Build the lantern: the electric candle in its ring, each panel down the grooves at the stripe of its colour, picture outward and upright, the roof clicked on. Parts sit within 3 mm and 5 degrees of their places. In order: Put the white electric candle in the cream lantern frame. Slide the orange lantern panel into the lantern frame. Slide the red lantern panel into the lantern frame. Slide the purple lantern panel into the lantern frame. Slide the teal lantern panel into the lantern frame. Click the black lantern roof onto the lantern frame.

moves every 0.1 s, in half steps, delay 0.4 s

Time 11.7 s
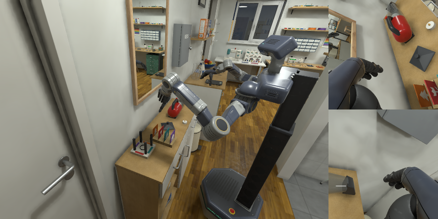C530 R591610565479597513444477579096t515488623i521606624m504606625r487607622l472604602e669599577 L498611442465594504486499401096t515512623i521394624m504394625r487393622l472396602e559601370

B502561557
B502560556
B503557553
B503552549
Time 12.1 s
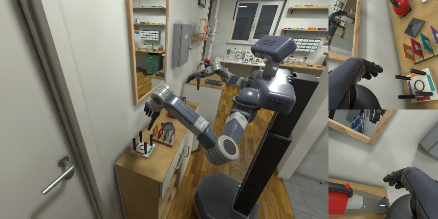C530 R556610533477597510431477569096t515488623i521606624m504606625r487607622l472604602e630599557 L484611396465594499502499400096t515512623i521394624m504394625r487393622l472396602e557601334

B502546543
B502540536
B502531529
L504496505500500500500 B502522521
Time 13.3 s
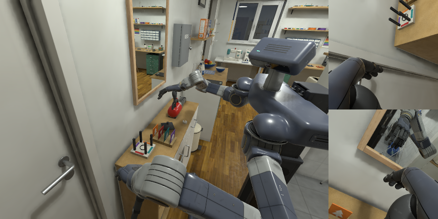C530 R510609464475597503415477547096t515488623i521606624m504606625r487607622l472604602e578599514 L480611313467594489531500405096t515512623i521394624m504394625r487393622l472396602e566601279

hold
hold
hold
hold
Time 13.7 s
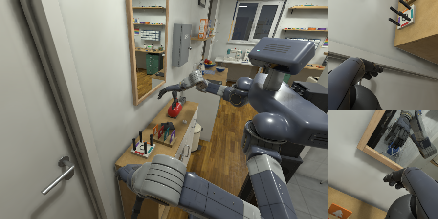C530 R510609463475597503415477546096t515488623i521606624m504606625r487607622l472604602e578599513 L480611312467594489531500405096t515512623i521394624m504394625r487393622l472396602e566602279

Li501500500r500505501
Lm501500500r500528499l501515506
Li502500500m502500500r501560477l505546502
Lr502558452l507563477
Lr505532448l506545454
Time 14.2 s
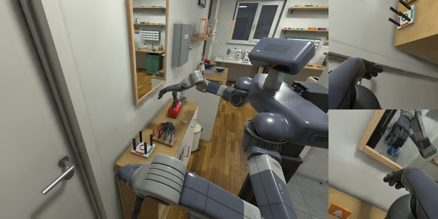C530 R510609464475597503415477546096t515488623i521606624m504606625r487607622l472604602e578599513 L480611313467594489531500405096t515512623i521394624m504394625r487393622l472396602e566601279

Lr502506469l504516459
Ll501500481
Lr500500498l500499494
Lr500500499
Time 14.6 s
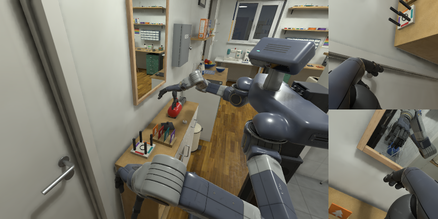C530 R510609464475597503415477546096t515488623i521606624m504606625r487607622l472604602e578599513 L480611313467594489531500405096t515512623i523394624m506394625r490460577l478461581e566601279

Ri501500500r500495501
Rm501500500r500472499l501485506
Ri502500500m502500500r501440477l505454502 Ll501500499
Rr502443452l507437477
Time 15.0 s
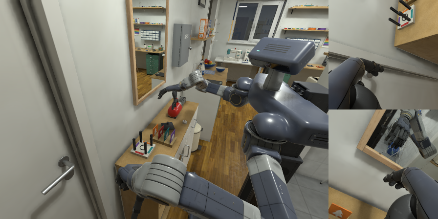C530 R510609464475597503415477546096t515488623i521606624m504606625r487607622l472604602e578599513 L480611313467594489531500405096t515512623i523394624m506394625r490460567l478461561e566601279

Rr505469448l506455454
Rr502494470l504484459
Rr500500490l501500481
Rr500500498l500501494
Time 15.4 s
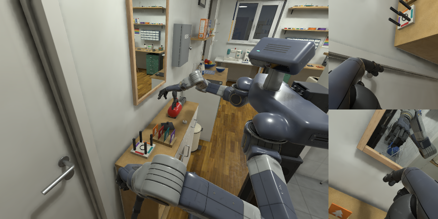C530 R510609464475597503415477546096t515488623i523605624m506606625r489547598l475555602e578599513 L480611313467594489531500405096t515512623i523394624m506394625r490460566l479461560e566601279

R508504507500502500500t500506501i500490501m500493500r500500498 Lt500494501i500510501m500507500
R519518518497510498500t500512501i500485501m500488500l500500498 Lt500488501i500515501m500512500
R534534534496518495500t500513501i501487500m500488500e535498523 Lt500488501i501513500m500512500
R547550550495524493500t500513500i501489500m500488500e559476534 Lt500487500i501511500m500512500
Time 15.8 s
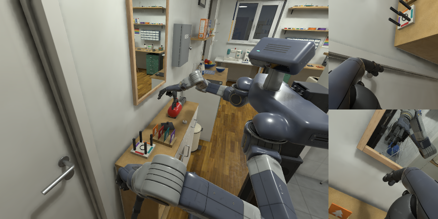C530 R510609464475597503415477546096t515488623i523606624m506606625r490540567l479539562e578599513 L480611313467594489531500405096t515512623i523394624m506394625r490460566l479461560e566601279

R558558559495528493500t500513500i500495500m500488500e571476537 Lt500488500i500512500m500512500
R561562563495530493500t500506500i500495500m500489500e571486530 Lt500487500i500512500m500512500
R561562563496532491500t500505500i500495500m500495500e565502524 Lt500488500i500512500m500512500
R559562562496532491500i500498500m501500500e560520516 Lt500489500i500512500m500512500
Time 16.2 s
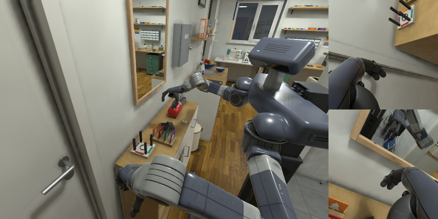C530 R518619472480598504422482560069t515504624i524587625m506590625r490540566l478539560e586598518 L480611313467594489531500405069t515496624i524413625m506410625r490460566l479461560e566602279

R560564560496530491500t500512499i499495500m500496499r500500498l501500498e565508515 Lt500490500i500512500m500512500
R562564561497530489500t500501500i500499500m500499500r499500500l501500500e565498512 Lt500491500m501512500
R559562562499532490500t500499500m500499500r500500501e559510509 Lt500490500i500505500m501507500
R557564561498532492500e558522504 Lt500492500i500504500m500505500
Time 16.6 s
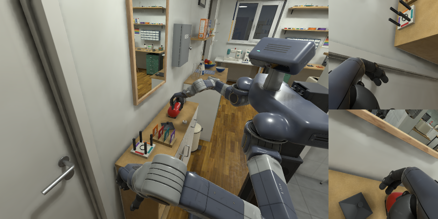C530 R530631484486599504435487575057t515511624i524583625m506583625r490540566l478539560e601599523 L480611313467594489531500405042t515483624i524427625m506424625r490460566l479461560e566601279

R555568557500530493500 Lt500496500m500503500
R546574548500524493500 Lt500499499
R534576534501516494500 Lt500493498i499504499m500505498r500500498l500500499
R517568515501508498500e515524495 Lt500499500i500499500m500501500r499500500l499500500
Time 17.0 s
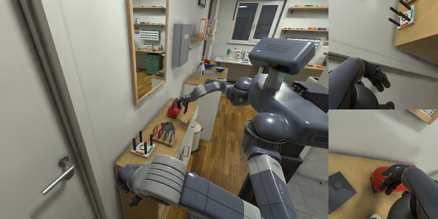C530 R543646498494600504455493589053t515513624i524581625m506581625r490540566l479539560e616601525 L480611313467594489531500405021t515471625i524436626m507435625r490460566l479461560e566602279

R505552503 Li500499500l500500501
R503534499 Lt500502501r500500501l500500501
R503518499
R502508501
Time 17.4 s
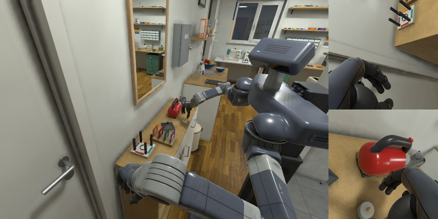C530 R550663505498600505467495594054t515513624i524581625m506581625r490540566l479539560e624608524 L480611313467594489531500405014t515467624i523439625m506439625r490460566l478461559e566601279

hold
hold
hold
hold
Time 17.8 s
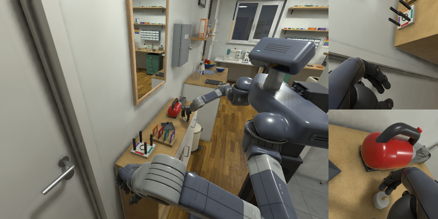C530 R550667505498600505467495594054t515513624i524581625m506581625r490540566l479539560e624610523 L480611313467594489531500405016t515469624i524438625m507438625r490460566l479461560e566601279

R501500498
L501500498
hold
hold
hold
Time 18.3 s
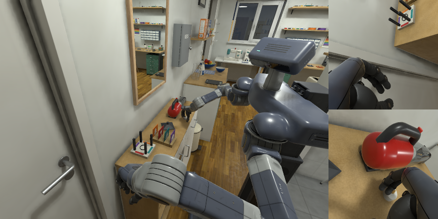C530 R550667505498600505467495594054t515513624i524581625m506581625r490540566l479539560e624611523 L480611313467594489531500405016t515469624i524438625m507438625r490460566l479461560e566601279

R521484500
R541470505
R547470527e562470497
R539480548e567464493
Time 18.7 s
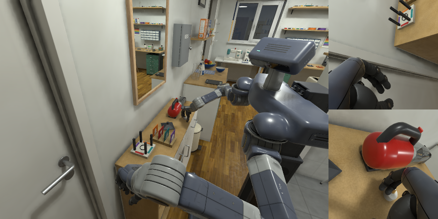C530 R551667505498600505467495594054t515513624i524581625m506581625r490540566l479539560e624611523 L480612313467594489531500405016t515469624i524438625m507438625r490460566l479461560e566602279

R512500558
R486520556 L502498501
R476524546
R481518533501500498500
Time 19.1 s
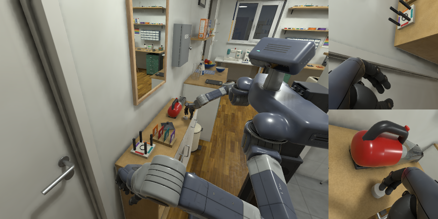C530 R559662511498600505467494594054t515513624i524581625m506581625r490540566l479539560e636605523 L480611313467594489531500405016t515469624i524438625m507438625r490460566l479461560e566602279

R491512520
R497506510
R500502504
hold
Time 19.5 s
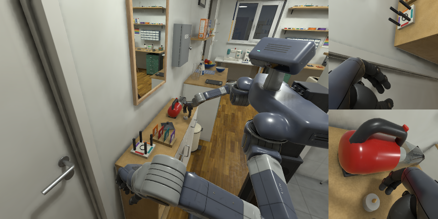C530 R555666521499600505467495594054t515513624i524581625m506581625r490540566l479539560e637605522 L480611313467594489531500405016t515469624i524438625m507438625r490460566l479461560e566602279

R500500500
R500500500
hold
hold
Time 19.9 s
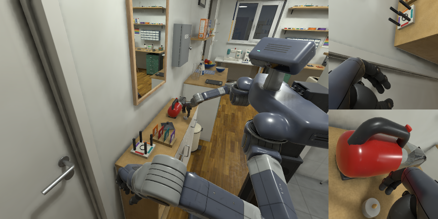C530 R554667522499600505467495594054t515513624i524581625m506581625r490540566l479539560e637606522 L480611313467594489531500405016t515469624i524438625m507438625r490460566l479461560e566602279

R502512501t500504500i500496500m500496500
R502526501499502502500i500498500m500498500r500500499l500500499e498510499
R503530499t500508500i500496500m500497500r500500498l500500498
R503528499500500500500t500504500i500495500m500495500r499500500l500501500
R502522501t500504500i500495500r500500501l500500501
